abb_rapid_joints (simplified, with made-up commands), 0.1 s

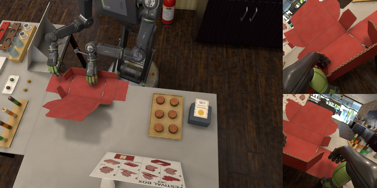R joints 1 12 17 105 47 -67 -22, 465 -268 832, 18 33 -93, 95 18 25, 57, tips 16 11 124, 21 83 125, 4 83 125, -12 84 122, -28 86 109. L joints 34 0 -73 89 -7 -97 86, 415 -69 795, 4 -1 -100, -96 -28 -3, 73, tips 15 -2 124, 20 -92 125, 3 -89 123, -13 -86 122, -27 -85 111. Torso joints 458. Base. Camera 917 570 2011, -38 -21 -90, -40 91 -4
T_ROB_R: MoveAbsJ [0.5,12.3,17.2,104.8,47.4,-67.5,-22.0], v10, fine, tool0;
T_ROB_R: g_MoveTo 57.1;
T_ROB_R: Set_thumb [15.5,11.1,124.2];
T_ROB_R: Set_index [21.4,83.1,125.1];
T_ROB_R: Set_middle [4.1,83.3,125.3];
T_ROB_R: Set_ring [-12.3,83.6,121.9];
T_ROB_R: Set_little [-27.5,85.8,108.9];
T_ROB_L: MoveAbsJ [33.5,-0.2,-72.5,89.4,-6.9,-97.0,85.9], v10, fine, tool0;
T_ROB_L: g_MoveTo 73.5;
T_ROB_L: Set_thumb [14.9,-2.1,124.4];
T_ROB_L: Set_index [20.1,-92.0,124.9];
T_ROB_L: Set_middle [2.9,-89.3,123.5];
T_ROB_L: Set_ring [-12.6,-85.6,122.0];
T_ROB_L: Set_little [-27.2,-84.5,110.5];
Set_torso [458.3];
Set_base [0.0,0.0,0.0];

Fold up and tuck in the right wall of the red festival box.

T_ROB_R: MoveAbsJ [-12.6,12.6,20.0,108.7,59.8,-51.0,-34.3], v600, fine, tool0;
T_ROB_R: g_MoveTo 57.3;
T_ROB_R: Set_thumb [15.5,10.9,124.2];
T_ROB_R: Set_ring [-12.3,83.4,121.9];
T_ROB_R: Set_little [-27.2,85.8,109.6];
T_ROB_L: MoveAbsJ [33.0,-0.1,-72.0,87.5,-4.8,-95.3,85.3], v100, fine, tool0;
T_ROB_L: g_MoveTo 72.8;
T_ROB_L: Set_thumb [15.2,-3.1,124.6];
T_ROB_L: Set_index [21.1,-91.8,125.2];
T_ROB_L: Set_middle [3.9,-88.4,124.9];
T_ROB_L: Set_ring [-12.7,-85.4,122.0];
T_ROB_L: Set_little [-27.9,-87.3,109.1];
Set_base [0.2,0.0,0.0];
